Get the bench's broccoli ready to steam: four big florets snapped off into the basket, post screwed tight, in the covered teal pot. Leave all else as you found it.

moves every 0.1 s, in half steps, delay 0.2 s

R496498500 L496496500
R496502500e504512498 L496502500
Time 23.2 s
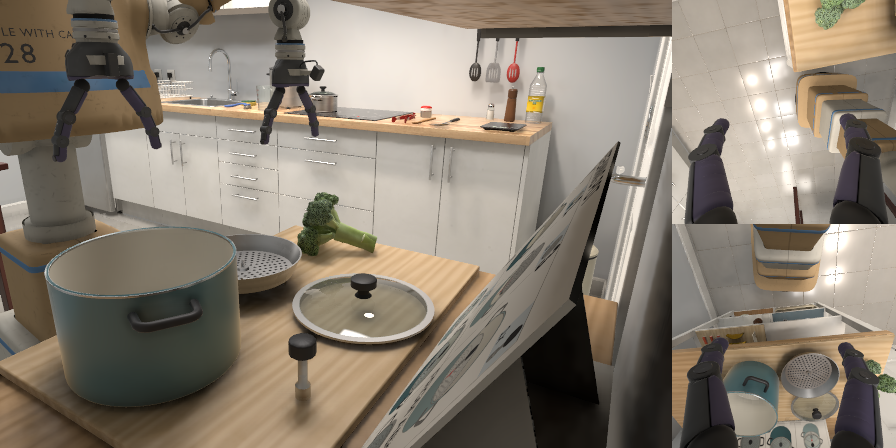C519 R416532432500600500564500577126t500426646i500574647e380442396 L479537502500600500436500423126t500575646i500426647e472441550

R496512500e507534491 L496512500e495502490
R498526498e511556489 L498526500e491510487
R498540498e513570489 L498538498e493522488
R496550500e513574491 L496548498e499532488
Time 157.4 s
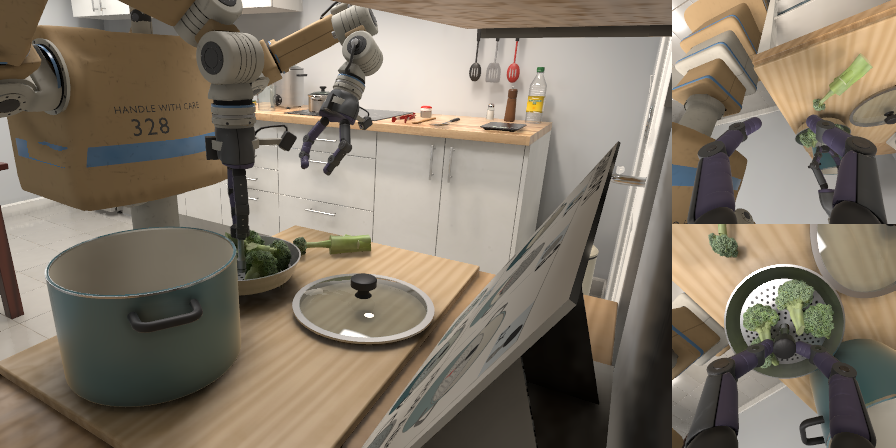C519 R466559418500600501509501400021t500481646i500519646e416465402 L493548480463587468565500424053t500535646i500466647e512476559

R496502500500610500500
R496502500500612502500
R496502500500612502500
R496502500500612500500
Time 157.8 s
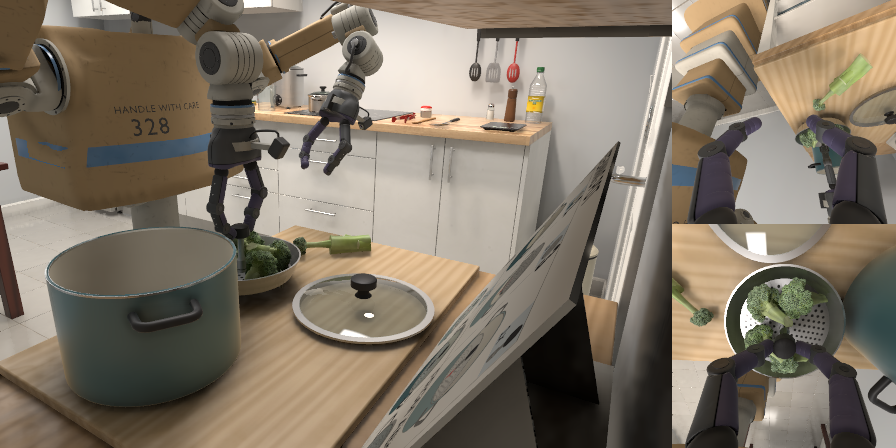C519 R466559418500600501432501427021t500481646i500519646e417469398 L493548480463587468565500424053t500535646i500466647e512476559

R496502500500610500500e508516493
R496502500500614502500
R496502500500610502500e508510501
R496502500500612502500
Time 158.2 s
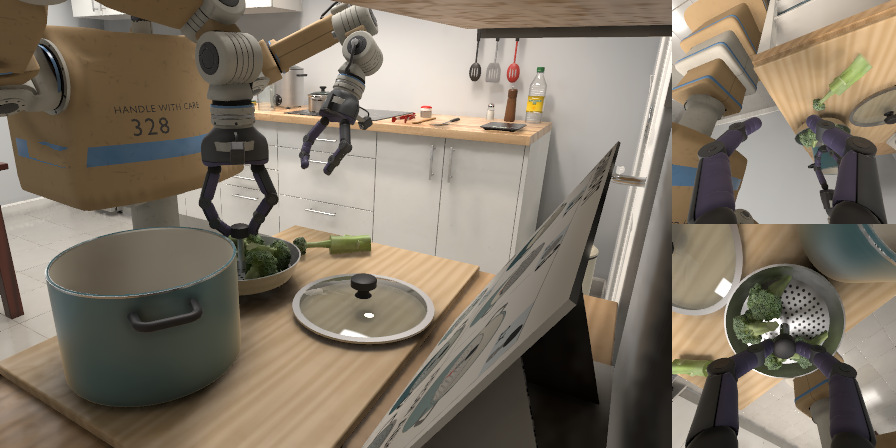C519 R466559418501600501400501501021t500481646i500519646e417472396 L493548480463587468565500424053t500535646i500466647e512475559

R496500500500612502500e506504504
R496502500500612502500e504498506
R496502502500610502500
R496500502500612500500e504504502
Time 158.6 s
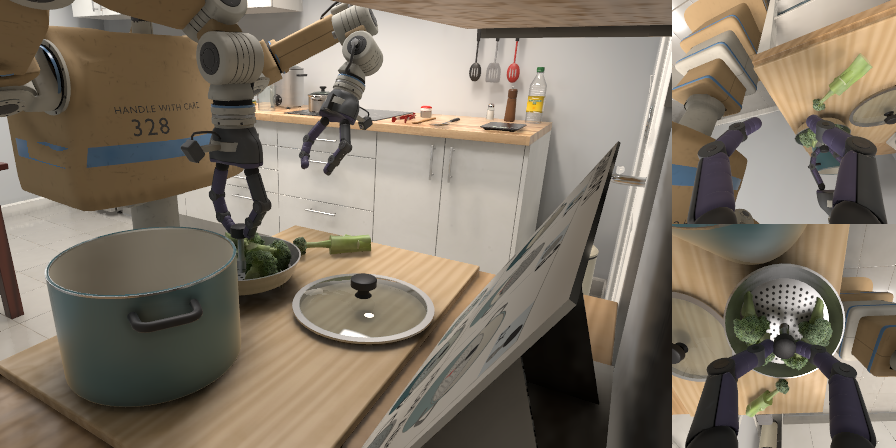C519 R466559417500600500434500575021t500481646i500519646e417473396 L493548480463587468565500424053t500535646i500466647e511476559

R496500500500612500500
R496500502500612502500e504502502
R496500502502612502500e504502502
R498500502502610500500e502500504
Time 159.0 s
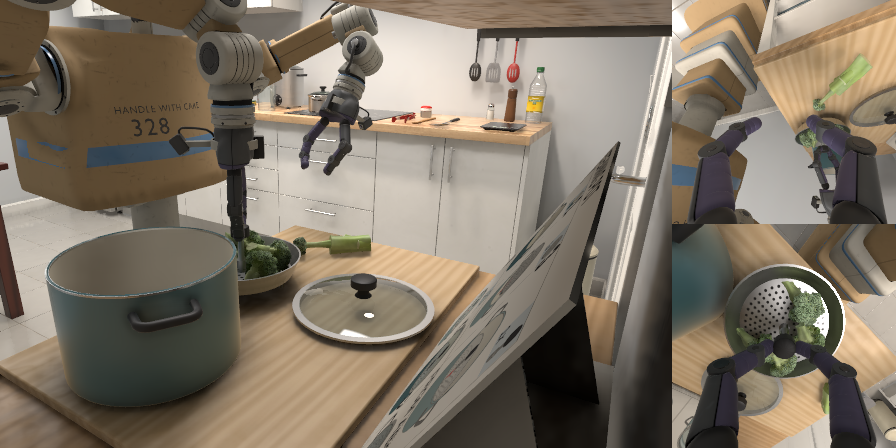C519 R466559417500600500512500599021t500481646i500519646e418473396 L493548480463587468565500424053t500535646i500466647e511476559

R498500500500612500500
R498500500500610500500e504504502
R498500500500610500500e502500502
R498500500500608500500e504504500
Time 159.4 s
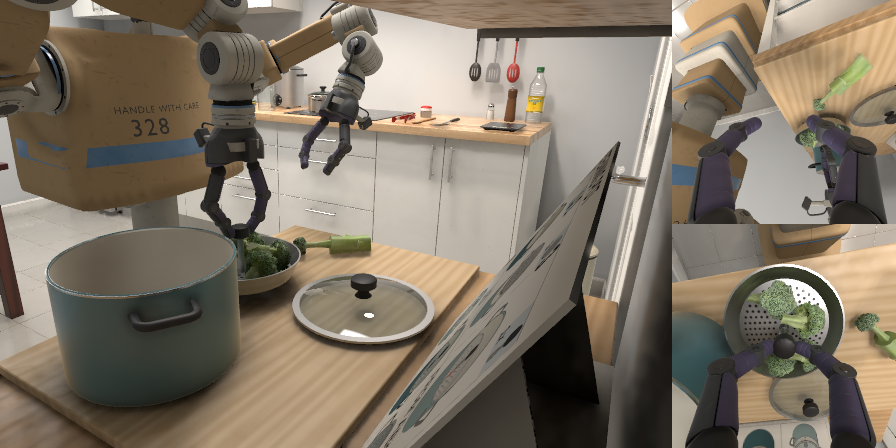C519 R466559417500600500582500557021t500481646i500519646e418473396 L493548480463587468565500424053t500535646i500466647e511476559

R498500500502610500500e502504498
R498500500502610500500
R498500500500602500500t500513495i500481493
R498500500500566500500t500504499i500493498e504508498
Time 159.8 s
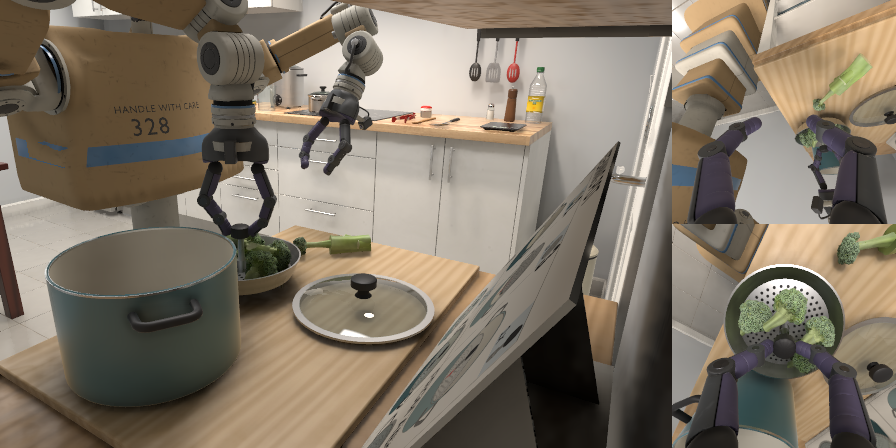C519 R466559418500600501598500479021t500481646i500519646e418474396 L493548480463587468565500424053t500535646i500466647e512476559

R498500500500522500500t500499500i500501500
Rt500497500i500503500
Rt500496500i500504500
hold
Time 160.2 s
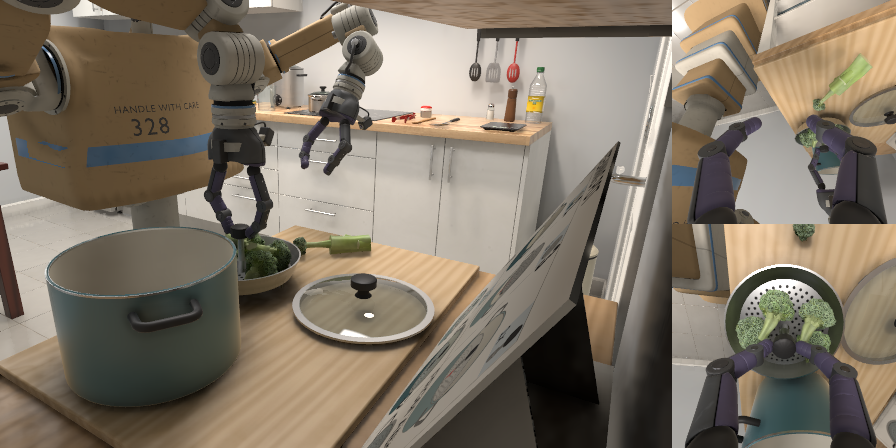C519 R466559418499600501587501452025t500479646i500521646e418474396 L493548480463587468565500424053t500535646i500466647e512476559

Rt500498500
Rt500498500
R496498500500494498500i500501500
R496498500500454498500
R498498502500412500500
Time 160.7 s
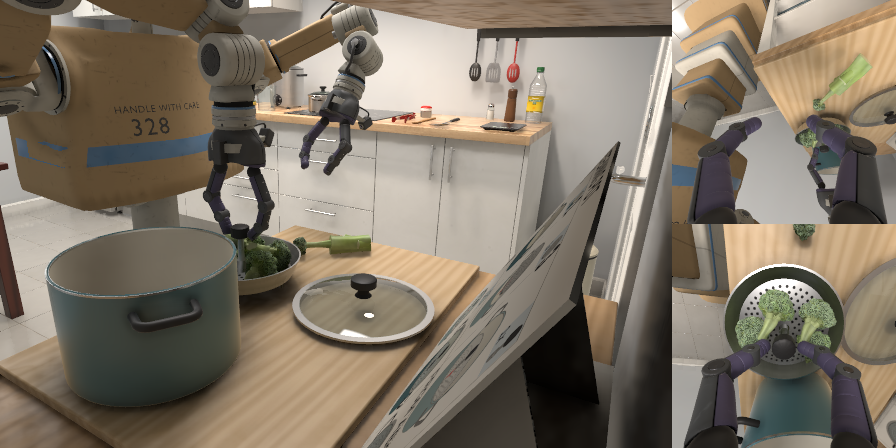C519 R466559417500600501589500453032t500475646i500524646e418474395 L493548480463587468565500424053t500535646i500466647e512476559

R498498502500394500500
R498496500500390498500e499482514
R496496500500388498500
R496498500500392500500
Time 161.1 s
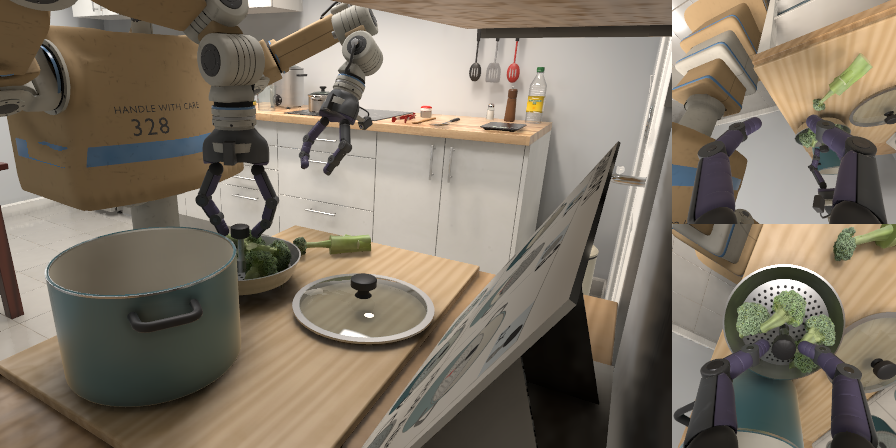C519 R466560418500600501599500515033t500475646i500524646e417471397 L493548480463587468565500424053t500535646i500466647e512476559

R496498500500390500500
R498498500500390498500e499482516
R498498500500392498500
R496496500500390500500
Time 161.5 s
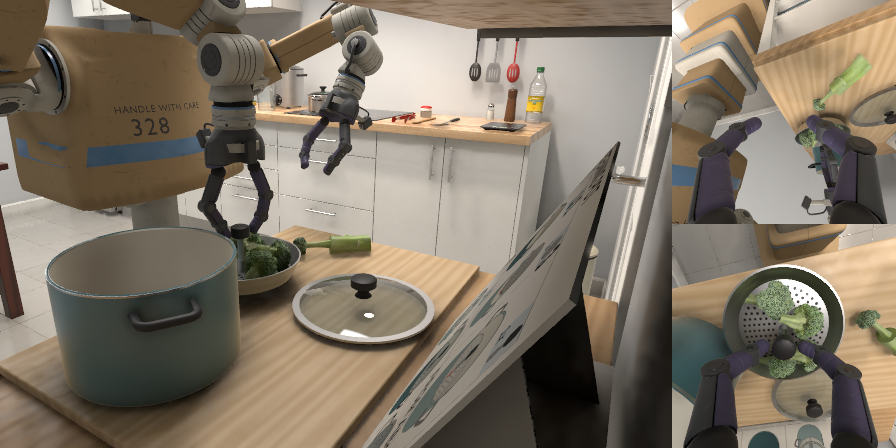C519 R466559418500600501555499583033t500475646i500524646e417468400 L493548480463587468565500424053t500535646i500466647e512476559

R498498500500390500500
R498498500500390498500
R496498500500390498500e500498504
R496496500500390498500e502506498
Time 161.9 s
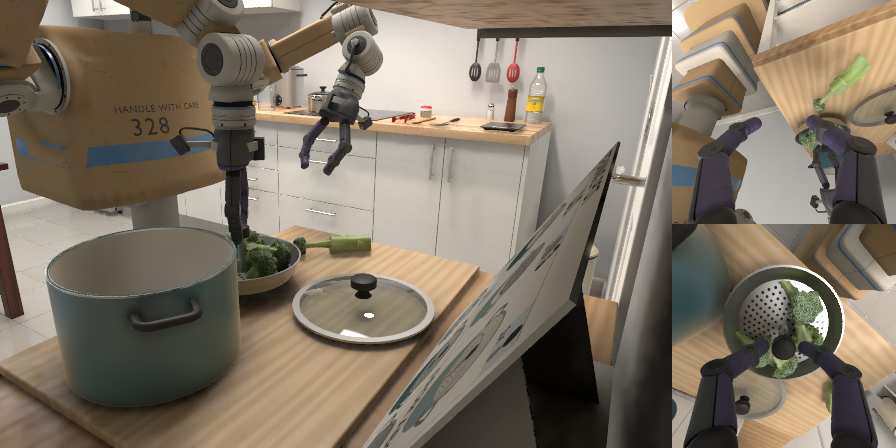C519 R466560417500600501476499597033t500475646i500524646e416465403 L493548480463587468565500424053t500535646i500466647e512476559

R498498500500392500500
R498498500500390500500e504502502
R498496500500388498500e504506496
R496498500500388498500
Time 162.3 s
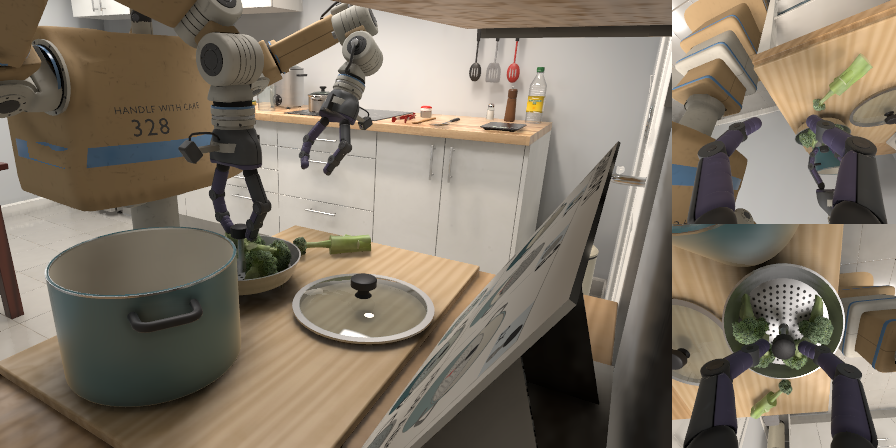C519 R466559418499600501412499547033t500475646i500524646e416465403 L493548480463587468565500424053t500535646i500466647e511476559

R496498500500392498500e504502502
R498498500500390498500
R498498500500390500500e504504502
R496498500500390500500
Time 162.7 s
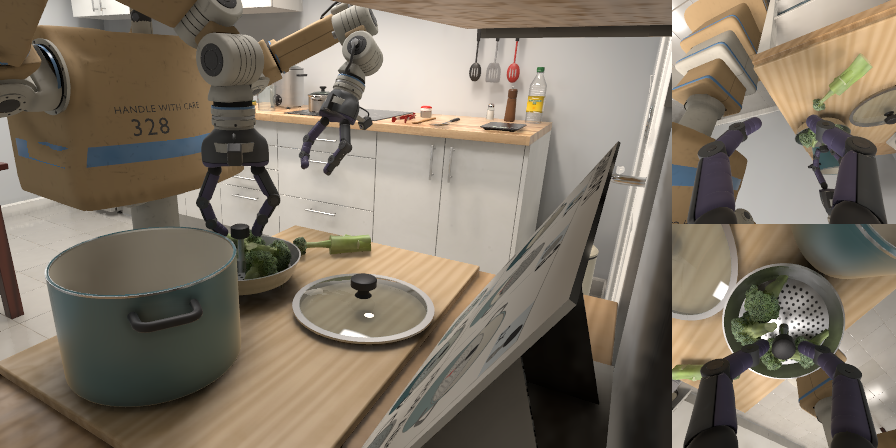C519 R466559418500600501406500466033t500475646i500524646e416464403 L493548480463587468565500424053t500535646i500466647e512475559

R496498500500390498500e504506498
R498496500500390498500
R498498500500390498500e504504500
R498498500500390498500
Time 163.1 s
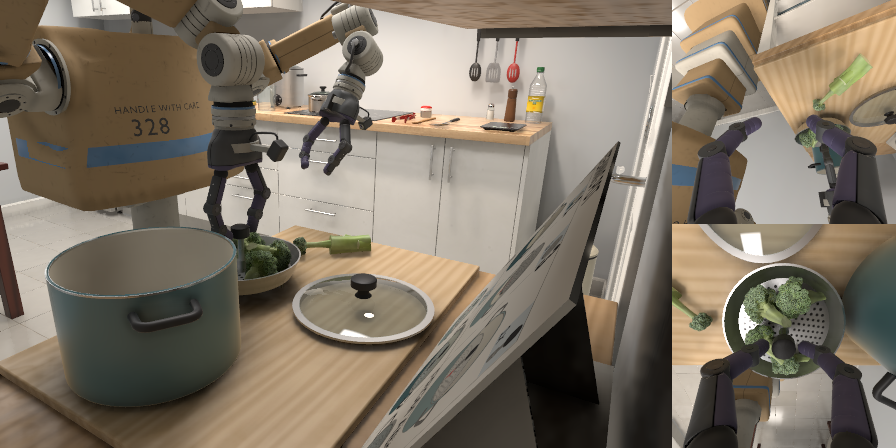C519 R466559418500600501463501407033t500475646i500524646e416464403 L493548480463587468565500424053t500535646i500466647e512476559

R496498500500388500500
R496496500500400500500
R498494500500436500500
R498492500
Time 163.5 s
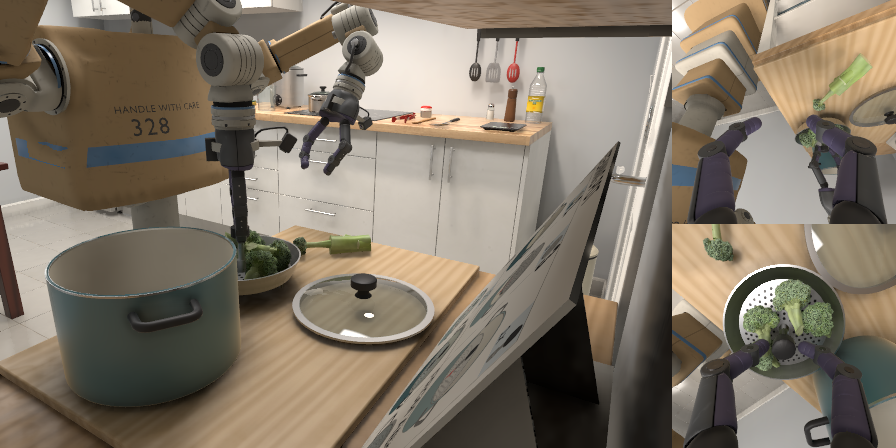C519 R466559418500600501543501410033t500475646i500524646e416463405 L493548480463587468565500424053t500535646i500466647e512476559

hold
R496496500500500500500
hold
hold
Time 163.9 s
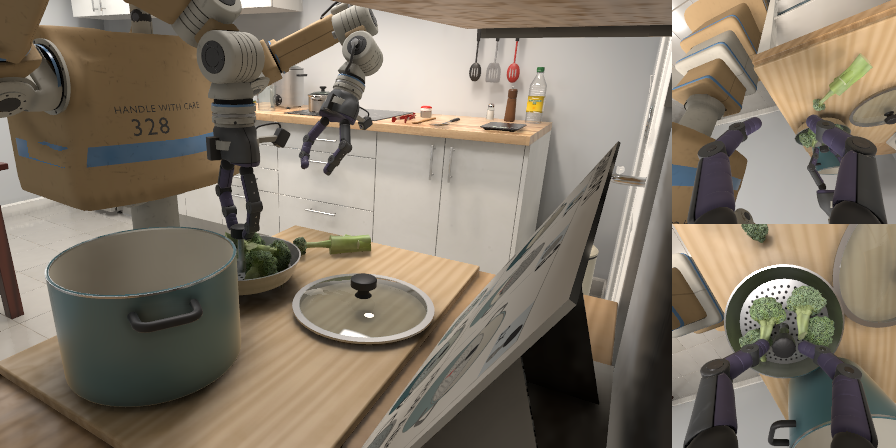C519 R466558417500600500559501419033t500475646i500524646e415462406 L493548480463587468565500424053t500535646i500466647e512476559

R498500502
Rt500506500i500495500
R498500500t500502500i500498500
Rt500510497i500485496
Rt500505500i500496500
Rt500501500i500499500
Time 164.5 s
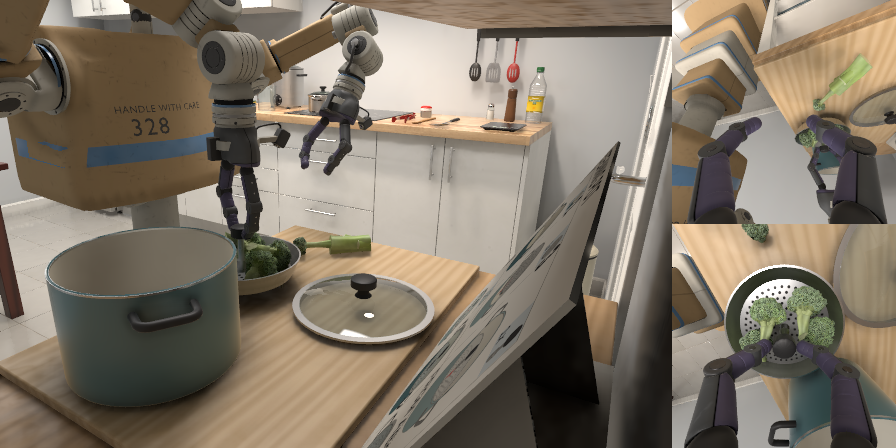C519 R466559418500600500559501419027t500478646i500522646e416462406 L493548480463587468565500424053t500535646i500466647e512476559

Rt500510497i500486495
Rt500519491i500471486
Rt500524488i500465481
Rt500523489i500466482
R498502500t500524489i500466482
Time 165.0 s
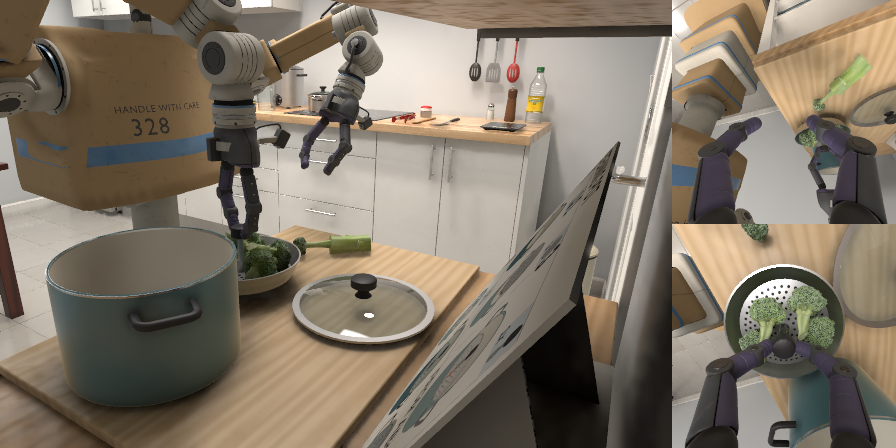C519 R466559418500600500559501419021t500481645i500519645e416462405 L493548480463587468565500424053t500535646i500466647e512476559

R498508500500508498500
R498508500500546500500
R498506500500588500500
R498506500500608500500
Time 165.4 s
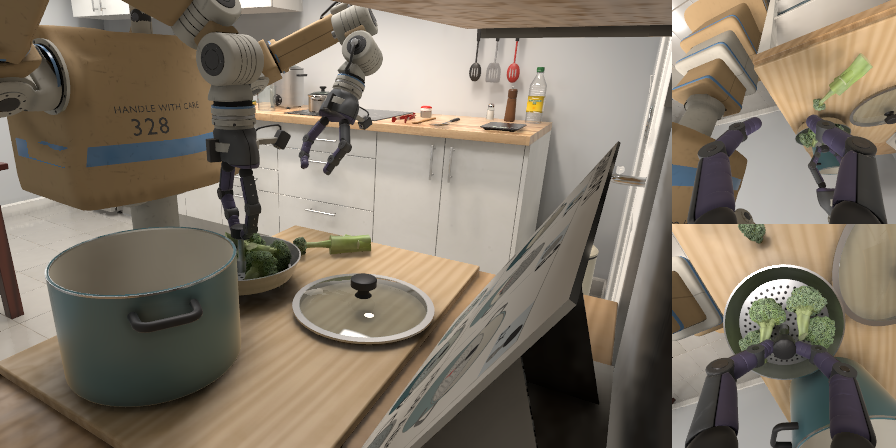C519 R466559418500600500547500412020t500482645i500519645e416463405 L493548480463587468565500424053t500535646i500466647e512476559

R496506500500612500500
R496506500500612502500
R496506500502606502500
R496506500500584500500
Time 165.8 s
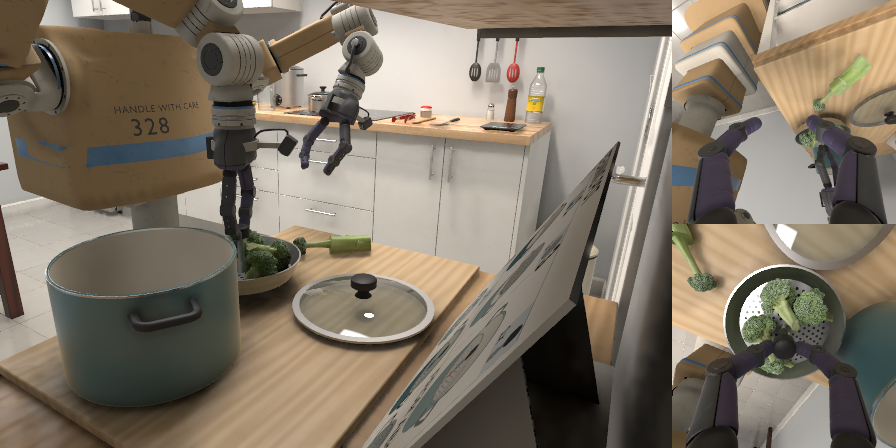C519 R466559418500600500467500406020t500482645i500519645e417467401 L493548480463587468565500424053t500535646i500466647e512476559

R496506500500562500500
R496506502500552500500
R496506500500548502500
R496506500500548502500
